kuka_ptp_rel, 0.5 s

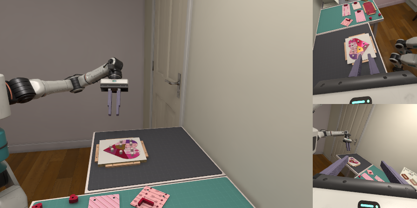R joints 43 31 17 120 -73 88 -27, 403 -157 319, 30 95 -7, 92 -27 27, 128. L joints 125 101 -100 98 -61 91 -48, 387 449 132, 37 -51 -77, -81 -59 0, 23. Torso joints 205. Base. Camera 974 -218 435, -46 84 -28, 87 49 3

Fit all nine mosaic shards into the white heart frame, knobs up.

END
